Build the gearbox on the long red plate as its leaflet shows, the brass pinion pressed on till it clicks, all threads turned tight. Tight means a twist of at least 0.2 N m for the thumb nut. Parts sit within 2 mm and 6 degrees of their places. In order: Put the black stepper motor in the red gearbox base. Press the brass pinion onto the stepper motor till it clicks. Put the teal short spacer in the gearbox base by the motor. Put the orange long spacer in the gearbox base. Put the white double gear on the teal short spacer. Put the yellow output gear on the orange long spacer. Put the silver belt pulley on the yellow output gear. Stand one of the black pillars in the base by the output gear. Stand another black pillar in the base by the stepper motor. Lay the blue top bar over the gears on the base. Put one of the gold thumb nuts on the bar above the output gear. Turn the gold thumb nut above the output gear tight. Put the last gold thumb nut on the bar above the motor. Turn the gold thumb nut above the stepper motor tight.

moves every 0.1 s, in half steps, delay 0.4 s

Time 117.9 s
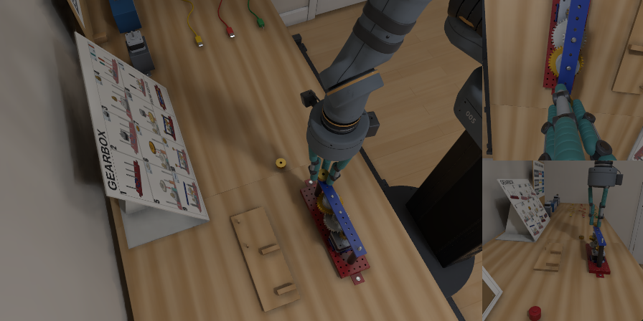C560 R532686348500600499448499415024e558562366

R500500500498610498500
R500500500498610500500
R500500500500610500500
R500500500500610500500
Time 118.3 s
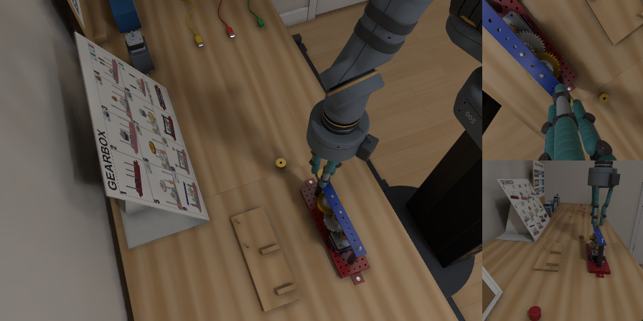C560 R532686348500600500402499481024e558562366

R500500500500608500500
R500500500498608500500
R500500500498610500500
R500500500500610500500
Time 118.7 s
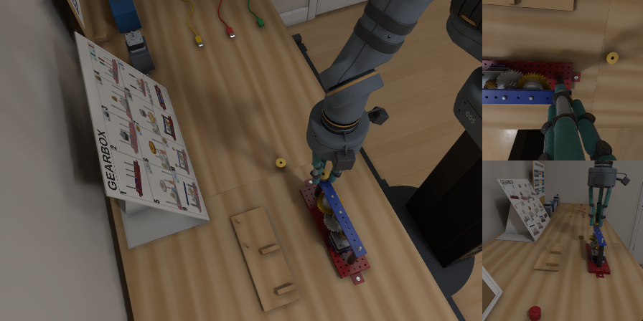C560 R532686348500600500420500561024e558562366

R500500500500610498500
R500500500498610500500
R500500500500610500500
R500500500500608500500
